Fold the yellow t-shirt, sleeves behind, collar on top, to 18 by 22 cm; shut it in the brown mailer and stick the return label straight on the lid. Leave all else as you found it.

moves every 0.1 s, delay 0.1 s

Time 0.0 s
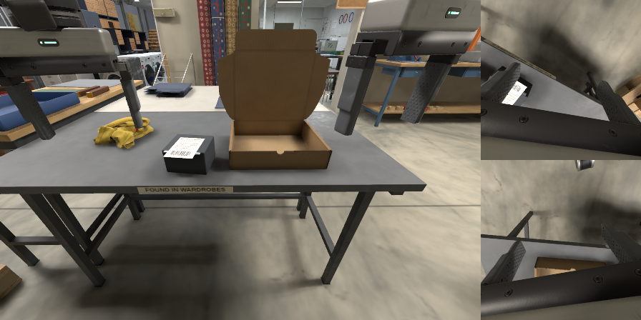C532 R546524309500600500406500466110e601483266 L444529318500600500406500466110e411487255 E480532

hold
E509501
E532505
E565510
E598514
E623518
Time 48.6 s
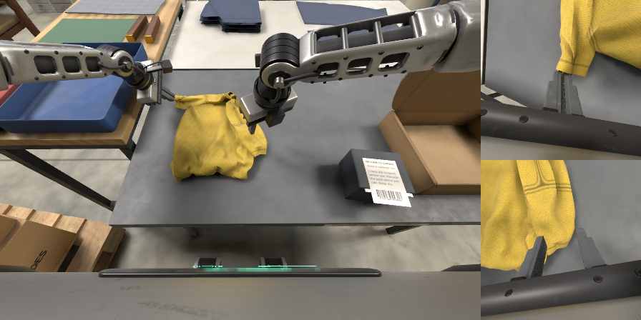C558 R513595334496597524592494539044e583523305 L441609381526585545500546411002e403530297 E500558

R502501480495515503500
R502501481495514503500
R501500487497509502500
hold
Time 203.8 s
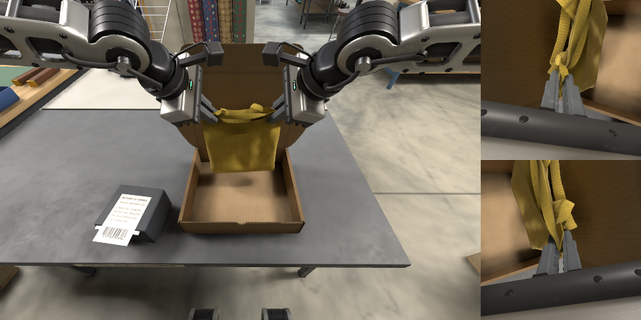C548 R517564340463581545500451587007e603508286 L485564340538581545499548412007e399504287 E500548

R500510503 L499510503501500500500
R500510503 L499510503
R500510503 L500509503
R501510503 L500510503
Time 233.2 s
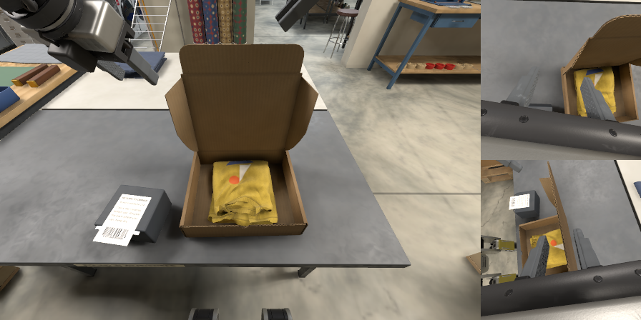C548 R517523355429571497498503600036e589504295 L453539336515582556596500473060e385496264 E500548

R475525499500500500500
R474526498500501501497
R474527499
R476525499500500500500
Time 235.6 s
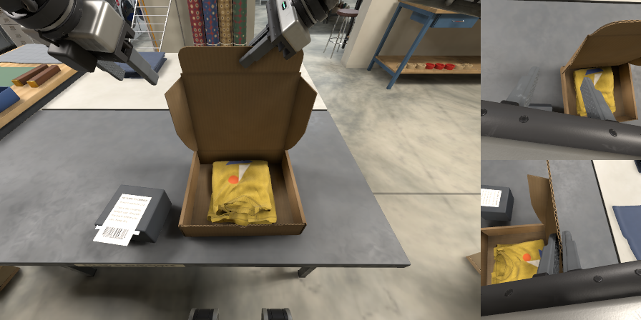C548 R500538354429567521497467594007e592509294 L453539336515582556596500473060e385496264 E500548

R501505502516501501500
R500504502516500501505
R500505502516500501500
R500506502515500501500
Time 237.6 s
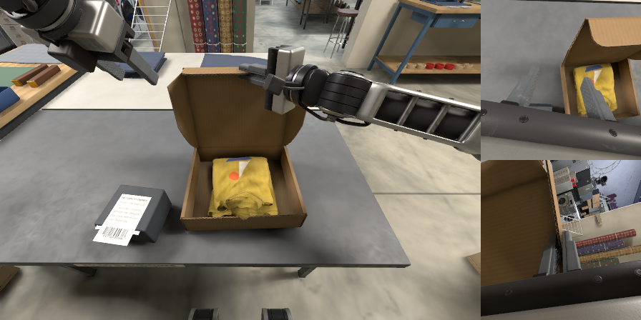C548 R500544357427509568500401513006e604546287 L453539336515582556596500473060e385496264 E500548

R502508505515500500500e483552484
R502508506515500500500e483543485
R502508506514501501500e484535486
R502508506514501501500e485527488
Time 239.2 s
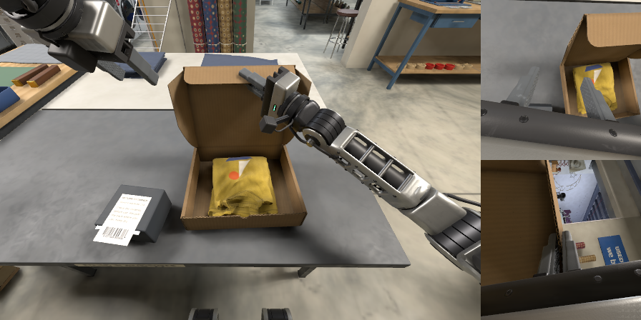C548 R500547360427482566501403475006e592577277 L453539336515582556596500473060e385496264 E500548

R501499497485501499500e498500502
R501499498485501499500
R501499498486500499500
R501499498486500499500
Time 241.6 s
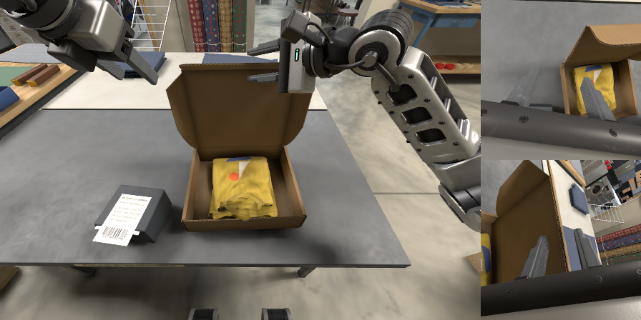C548 R506539350428536559499414551045e593563287 L453539336516582556596500473060e385496264 E500548

R530484478496501500500
R523490486494505501500 L498501501498498500500
R516496495492510502500 L497502502496496500500
R513499500491513503500 L496502504495495500500
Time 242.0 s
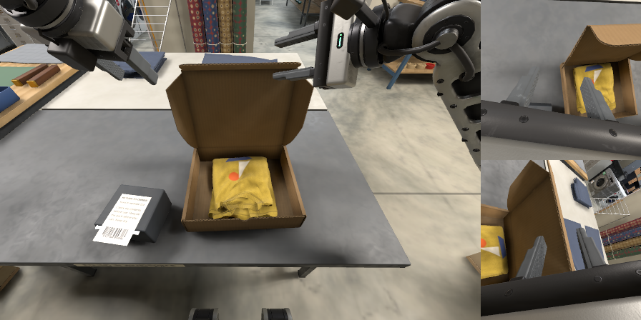C548 R517534343431540560503418558045e603558282 L452539336515583554597499475060e385496264 E500548

R513500501491513503503 L496502504495495499500
R513501500491513502500 L496502503495495499500
R512501500491513502500e497497504 L496502502496495500500
R512500500491513502500 L497502503496496500500
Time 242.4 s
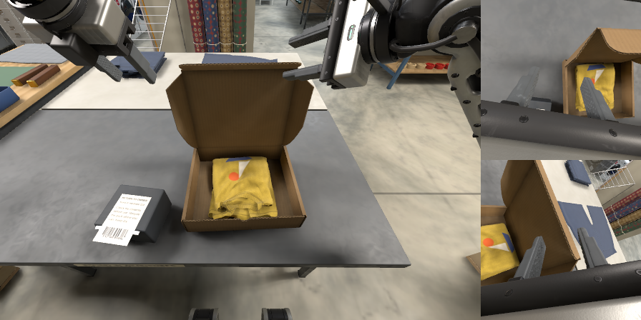C548 R523534343441546567518427566048e604556282 L451540338511586549598497483060e387495266 E500548

R513500500490513502500 L497502503496496500500
R513501499490513502500 L496502503495495499500
R512501499491513503500 L496502503495495499500e505495503
R512500499491513503500 L497502503496495499500
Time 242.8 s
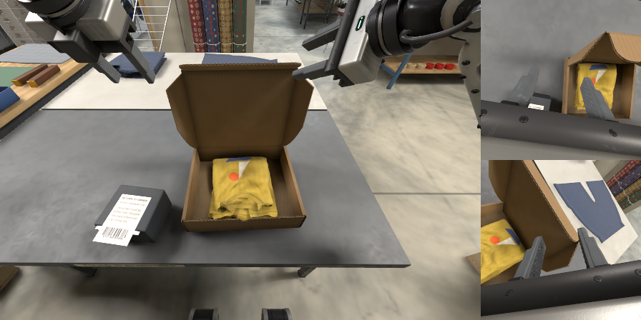C548 R528534342453554570534438571048e603554284 L449541339509589544599495490060e389494268 E500548

R513500499491513502500 L497501503496496500500
R513500498491513502500 L496502503495496500500
R512501498491513502500 L496502503495495500500
R512501499491513502500 L497502502496495499500
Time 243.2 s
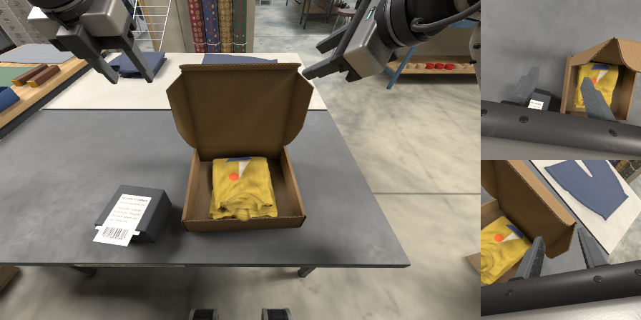C548 R534534342464562570550449570048e602551286 L447542340507592538600494497060e391492270 E500548

R513501499491513502500 L497502502496495499500
R513500498490513502500e501488504 L497502503496495499500
R513500498491513503503e505484501 L497501503496496500500
R513500498491513502500e507480500 L496501503495496500500
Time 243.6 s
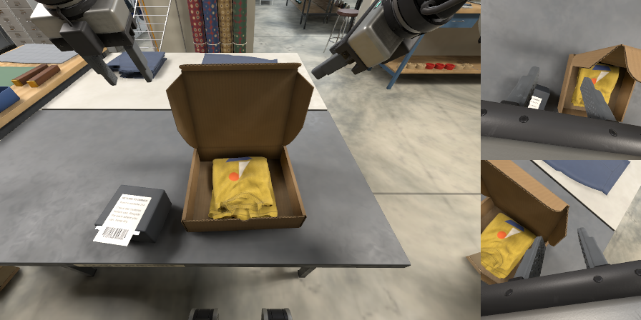C548 R539534341475570567565460565048e601547289 L446543342505594533600493504060e393492272 E500548

R512501498491513502500e507481499 L497502503495495500500
R509504503490513503500e503483501 L499504505496495499500
R507507509490513503500e498485504 L501505507496496499500
R506509512490514502500e497487505 L501505508495496500500
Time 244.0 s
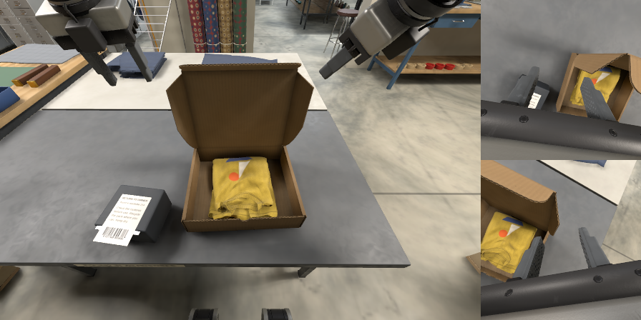C548 R544535342485578560578472556051e604539289 L445544343504596527599493512060e395491274 E500548

R506509512490514502503e496486505 L501505508495495500500
R506508512491514503500e498486503 L502505508496495499500
R506508512491513503500e496485504 L502506508496495499500
R506508511490513502500e495487505 L501506508496496500500
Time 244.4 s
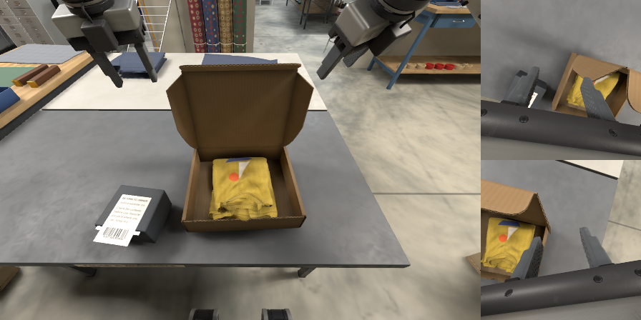C548 R546540347493586550589482542054e602533291 L446546347503598520598493519060e399492279 E500548

R506508511490514502500e494487506 L502505508496496500500
R505508511491514503500e494487505 L502505507496495499500e507500506
R505508511491513503503e493487505 L502504507496495499500e510503509
R505508511491513502500e492488505 L501505508495496500500e511505510
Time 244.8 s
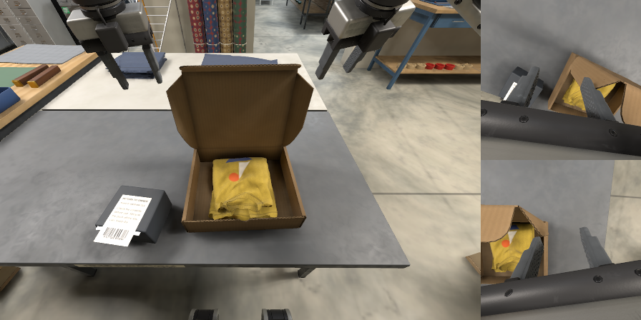C548 R549543352499593538596491525054e600528293 L447549350503599514596493526060e403492283 E500548

R505508512491514502504e490487506 L502505509495496500500
R505507511490514503500e489486506 L502505508496495499500
R505507511490514503500e488487506 L502505507496495499500
R505507511491514503500e488488506 L501505508496496500500
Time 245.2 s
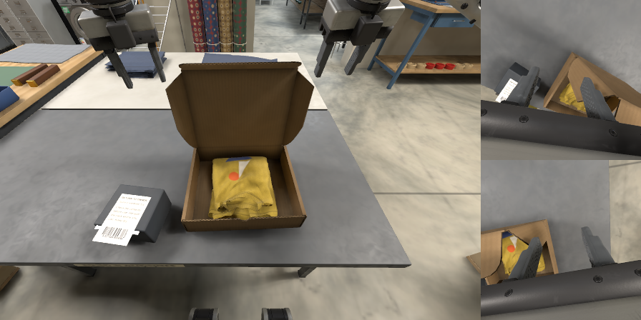C548 R551545357502597523600497505058e596521295 L447550353503600507594495533060e408494287 E500548

R504508511491513502500e486490507 L501505508495496500500
R505508511491513502500e484494508 L502505508495495499500
R502507510491514503505 L503505508496495499500
R491509507491513503500 L511506506496495500500
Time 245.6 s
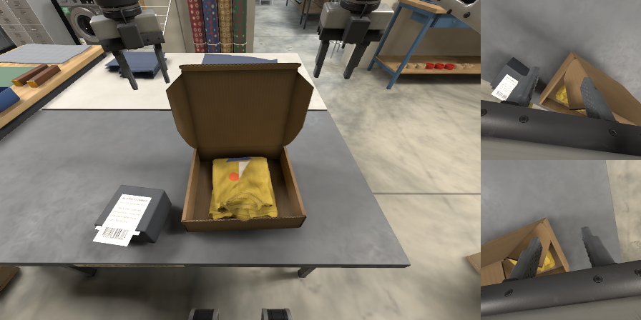C548 R553549361502600509599500485058e589518298 L448552357504600501592497540060e413496292 E500548

R478511503492512502504 L521506504495495500503
R472512500492511501500 L525507503495495499500
R471511500492511502500 L524507503495495499500
R471511500492512502500 L524507503495495500500
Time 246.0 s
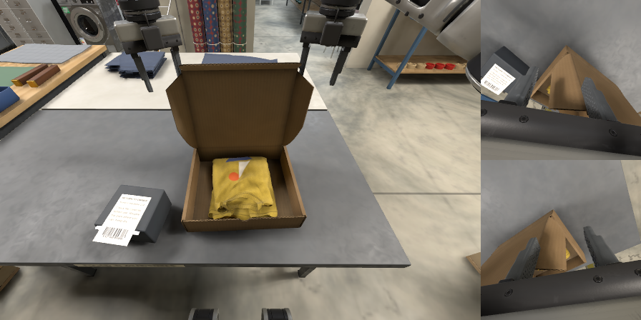C548 R544554363499600496595500468064e579518303 L457555359505600493588499547063e421499297 E500548

R473510500493511502500 L524506503496495500500
R483507500495506501500 L515504502497497499500
R494502500498502501503 L505501501499499499503
L500500500
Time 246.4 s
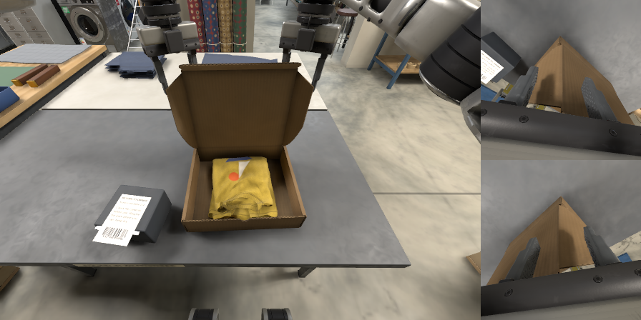C548 R535557363496599487590498456064e567519306 L464557360506599488586501552063e430503301 E500548

R500499500501500500500
R500500500
hold
hold
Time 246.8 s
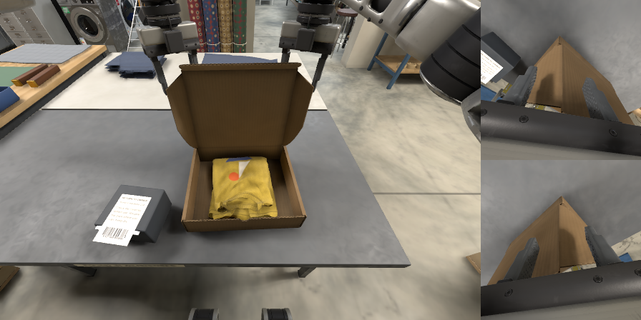C548 R535557363495599488590499456067e567519306 L464557360506599489586501551066e430503301 E500548

hold
R496501493500501500489 L505501493500499500489
R492501487500502500487 L510501487500498500487
R493501488500504500500e513499496 L508501488500495500500
R496501492499507501500e510497497 L504500493500493499500
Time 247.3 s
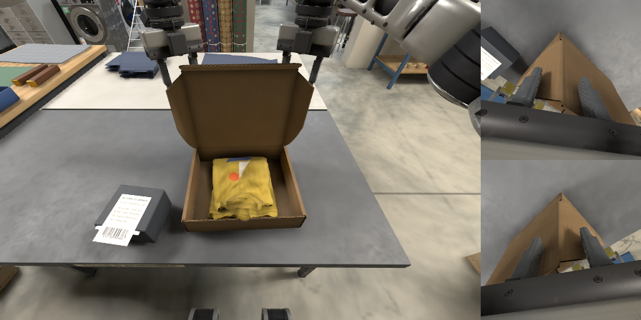C548 R533558359495599489589499454054e570520305 L467558356506599489585501553054e428501300 E500548

R498501495499508502500 L502500496499492499500
R498500496500508502496 L502500496499492499496
R499500496500509501500 L502501495500492498500
R498500495500509502497 L502501495501491498500
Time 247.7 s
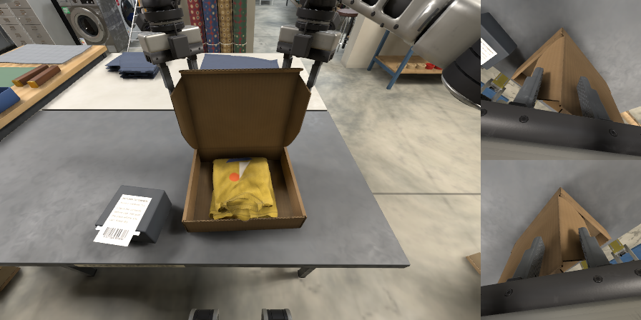C548 R532558357492599489583500444050e574520304 L467558354508599489578500563050e426500299 E500548

R497500495500509502500 L502501495501491498500
R497501495500509502497 L503501495500491498495
R498501495500509503500 L503501495500491497500
R498501494500509504497 L503501495501491496497
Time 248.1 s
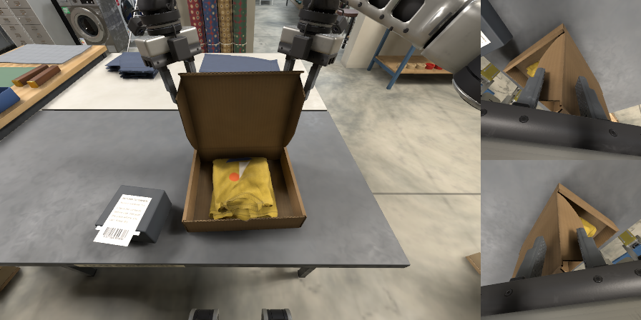C548 R531559355488599490574502433045e578522303 L468559352513599491569498573045e422499297 E500548

R498501494500509504500 L503501494501491496500
R497501493500508505500 L503501494501491496500
R498502491501505506500 L502502492501495495500
R498503489503501507500 L502503489502499493500
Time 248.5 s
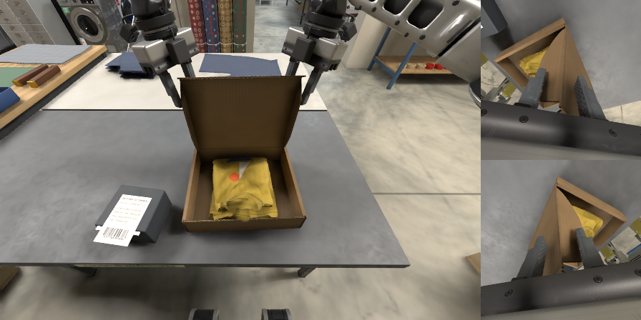C548 R531559352481598493565507425042e583524302 L469559349519598495559493581043e417498295 E500548

R499504488503500507500 L502504488503500493500
R499504487503499507500 L502504487504501493500
R499505487503498507500 L502505487504502493500
R499506487503498507500 L502505487504502493500e482502488
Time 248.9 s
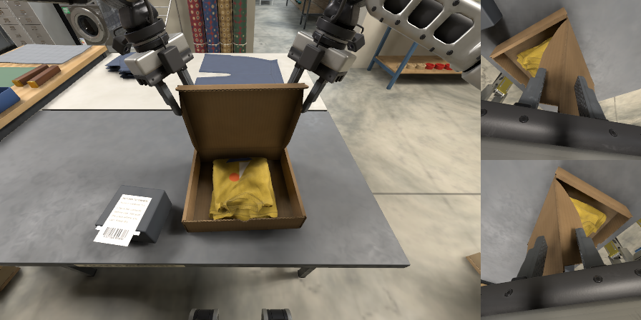C548 R531560347472596497565517426042e592527298 L469560344528596500558483580042e409498291 E500548

R499506487503498508500 L502506487504502493500e483503488
R500507486503498508500 L502506486503502493500e482505488
R500507487503497507500 L501507487504502493500
R499508487504497506500 L501507487504503493500
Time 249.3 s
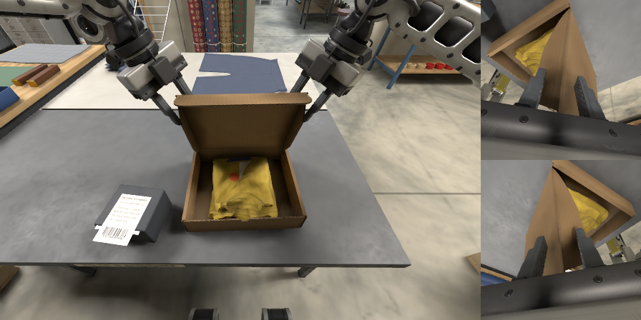C548 R531562341462592501564527428042e600531292 L470562338538593504558473577042e401499285 E500548

R499508487504497507500 L501508487504503494500
R499508488504498506500 L502508488504503494500
R499505493502499504500 L501505493
hold
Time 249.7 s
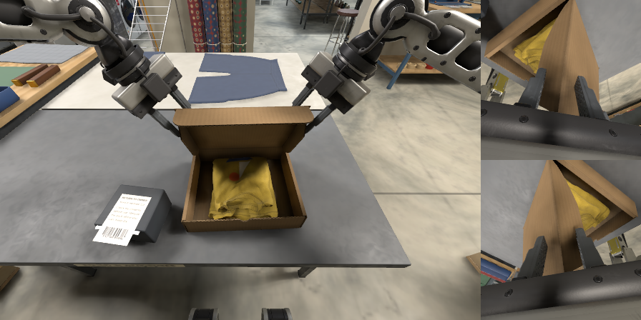C548 R531565336454589505564536432042e606535287 L470565333546589508558464573042e394502281 E500548

R499501500 L501501500501500500500
hold
hold
R500505496502498503500 L501504496502501497500
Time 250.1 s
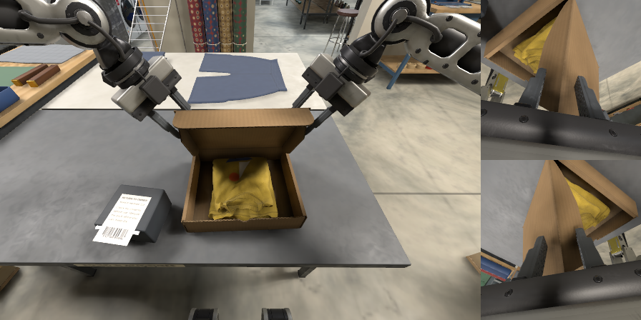C548 R531565336453588504564537433042e607536286 L470565333546589508559463572042e393502280 E500548

R500508491504497505500 L501508491504502495500
R499510489504497506500 L501510489504503494500
R499510489504497506500 L501510489504503494500
R499510489504497506500 L502511489505504495500
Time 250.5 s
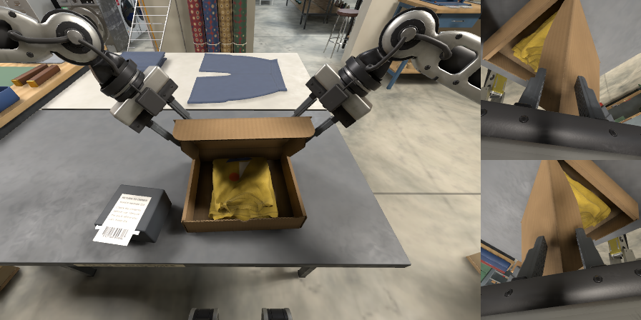C548 R531568332447585506564544437042e611538282 L471568329552585511558456568042e389505278 E500548

R499511490504496506500 L502511490505504495500
R499511490505496506500 L501511490504504495500
R499511490505496505500 L501512491504504495500
R499512491504495505500 L501512491505505495500
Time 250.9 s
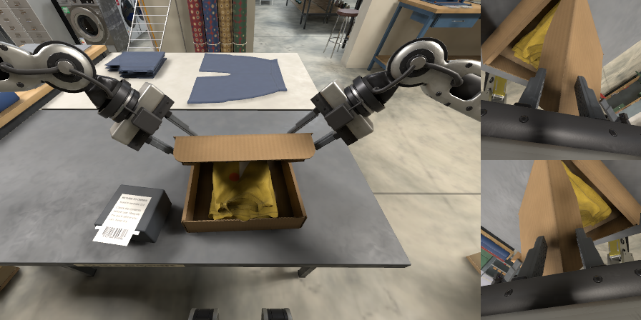C548 R531572327440580509563554444042e615541275 L471572325559580513558447562042e385510274 E500548

R499512491504495505500 L501513491505505495500
R499513492504495505500 L501513492505505496500
R500513492504495505500 L501513492505505496500
R500513492504495504497 L501513493505504496500
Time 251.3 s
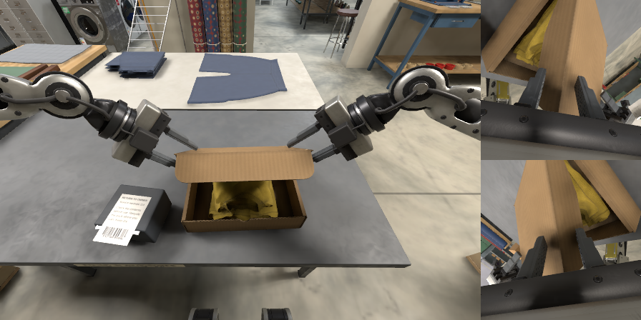C548 R531577323434575509563561452042e618544270 L471577321565575515559439553043e381515271 E500548

R499513493505496503500 L501513493505504497500
R499513493505496503500 L501513494505505497500
R499514493505495503500 L502513494505505497497
R499513494504495502500 L501512494504504498509
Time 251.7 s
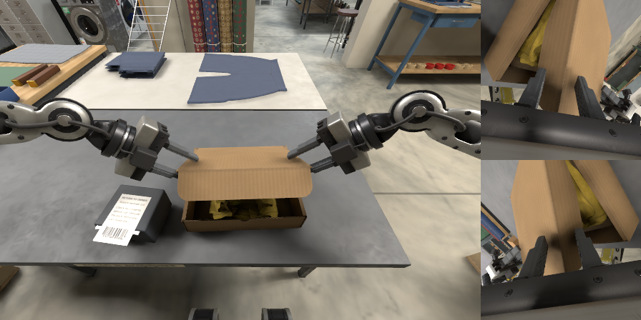C548 R531583320430570510562568461040e621546265 L472583318569570515559432544042e379520268 E500548

R500512495504495502500e502500495 L501512495504504499500
R500513495504495501500 L501512495505505499500
R500512496504496500504 L500512496505505500503
R500509497503496498500 L500509497503504502500
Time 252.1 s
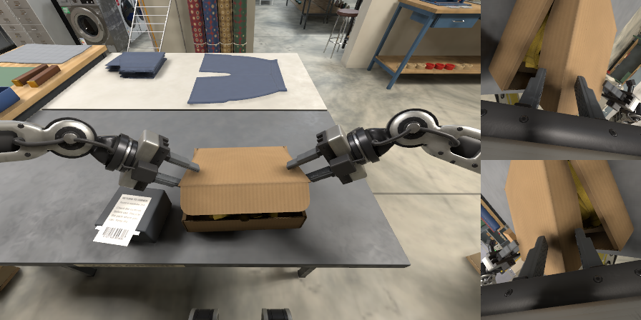C548 R531588318427568509563572470040e622547262 L472588316572568516560428535045e378524267 E500548

R501506499502496496503 L499505499501504504500
R501504499501496494500 L499504499500504505500
R501503500501496494500 L499503500500504506500
R500502500500497497497 L500502500
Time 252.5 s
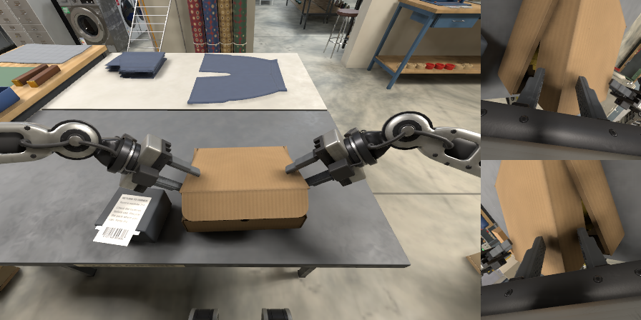C548 R531590317431572507569568476047e621547263 L471590315568572513567432530045e379524269 E500548

L500501500
L500501500500500500500
R500500500
hold
hold
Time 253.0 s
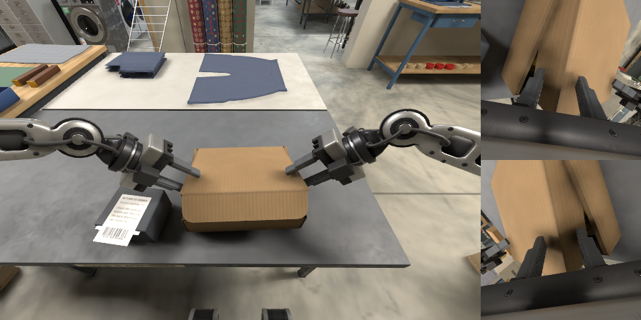C548 R531591317432573505571567477044e620547264 L471591315567574512569433529045e380523270 E500548

hold
R503491500503497500506 L500500500500501502503
R507482499506494499510 L499500500500502505505
R510477499508493499500 L499500500500502506500
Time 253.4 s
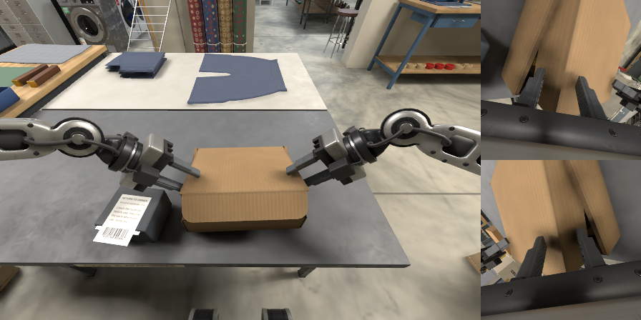C548 R532589317432573505571567480049e621547264 L471591315566574511570434528047e380523270 E500548

R509479499508493500500 L498499500500502505500
R504485498510490500500 L499500500500501503500
R498491496512487499500
R495494495513487499500
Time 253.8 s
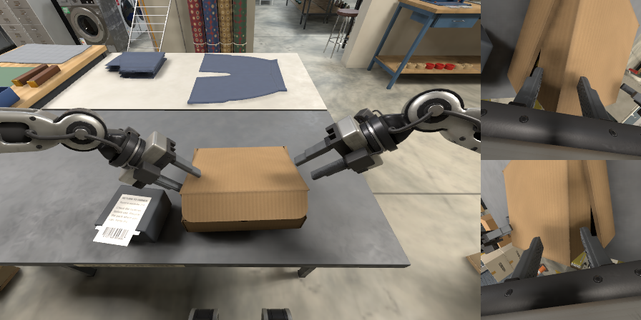C548 R535581316432573507573568497054e623543261 L471590315561579510575439526050e381521272 E500548

R494495495513487499500 L500500500
R495495494514486499500
R495495494514486499503
R495495495513487499500
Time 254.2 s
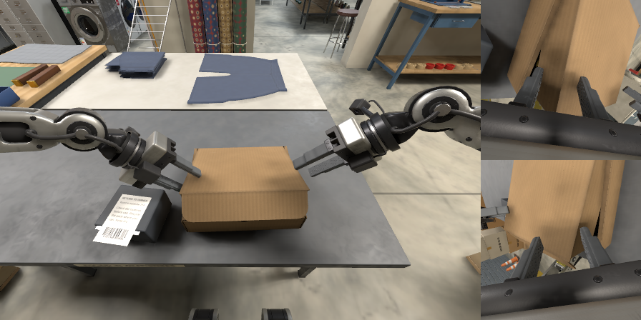C548 R533578314432573508572565526054e623543261 L471590315561579510575439527050e381521272 E500548

R495495495513487500500
R494494495513486500500
R495494494514486499500
R495495495514487499500
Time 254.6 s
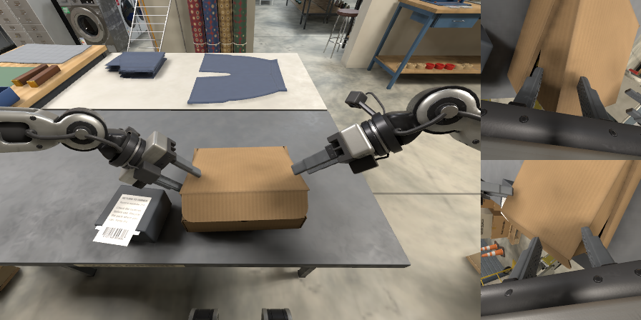C548 R531576312431572508564556552057e623543260 L471590315561579510575439527050e381520272 E500548

R495495494513487499500
R494495494513486499500
R494495495513486499500
R491499495513487500500
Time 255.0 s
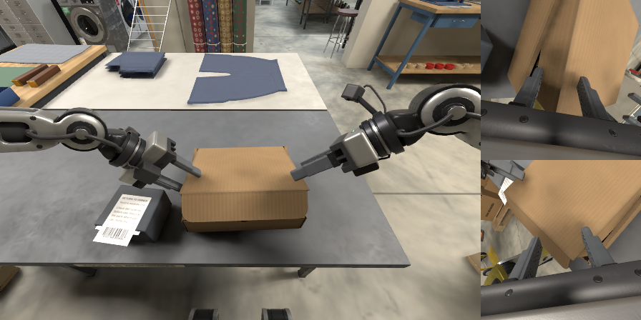C548 R528574309430571509552542574057e623543260 L471590315561579510575439527050e381520272 E500548

R488504495512488500500
R487507495512488499500
R487507496512488499500
R487506496512488499500
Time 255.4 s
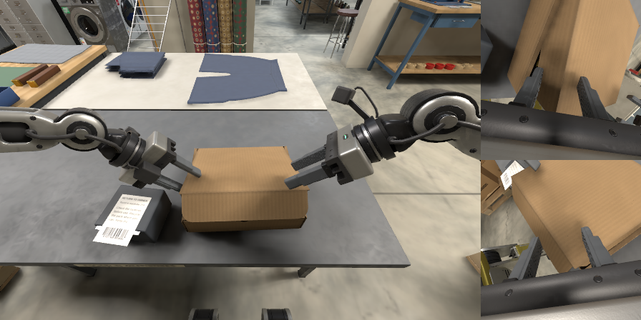C548 R524575307429570509537526589057e622545262 L471590315561579510575439527050e381520272 E500548

R487506496512488499503
R487507495512488500500
R487507495512488500500e495504507
R486506496512488499500 Le501496501
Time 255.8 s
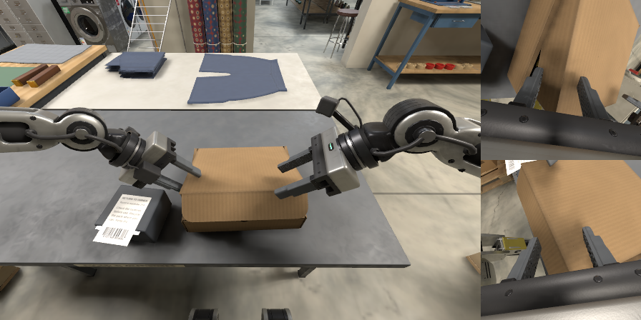C548 R518578305429569508520509598060e620548265 L471590315561579510575439527050e382520272 E500548

R486506496512488499500
R487507496512488499500
R488506496511489499500
R493503497507493500500
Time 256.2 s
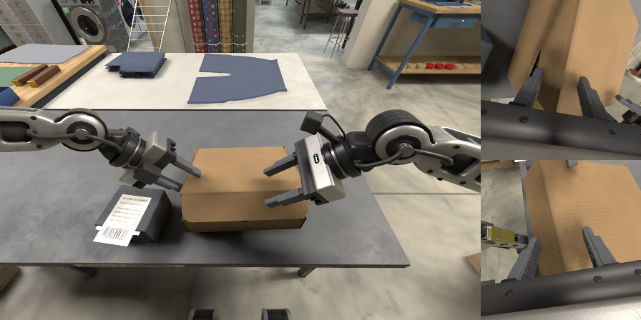C548 R512581304428569508502491600060e617551269 L471591315561579510575439527050e382520272 E500548

R498501499
hold
hold
R497503500500500500497
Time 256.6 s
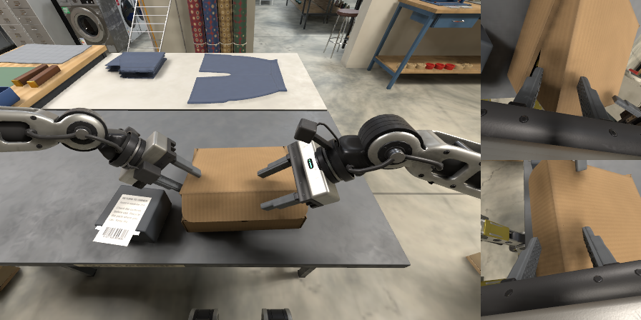C548 R510581303427568508496484599060e616552270 L471591315561579510575439527050e382520272 E500548

R494506500500500500493
R493507501
R493506501500501500500
R496505501503501500500
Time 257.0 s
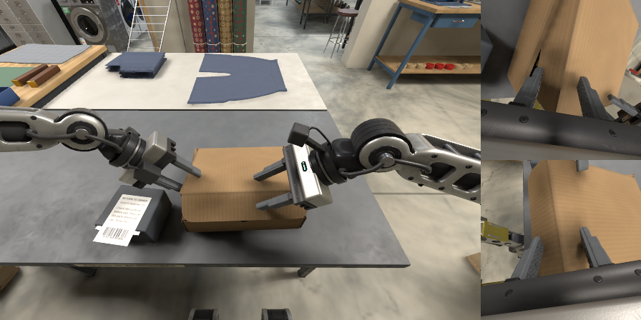C548 R508584303427568508496484599053e614553271 L471591315561579510575439527050e382520272 E500548

R499503500506500500497
R500502500507500500500
R500502501507500500497
R500503502508500500500
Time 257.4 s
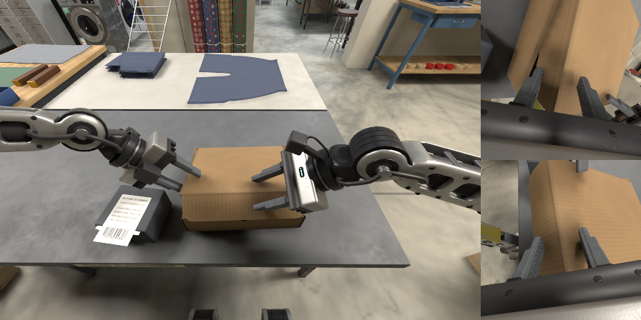C548 R507585303427567514496476597048e614555270 L471591315561579510575439527050e382520272 E500548

R500503502508500500500
R500502501507500500500
R500502501507500500496
R500502501508500500500
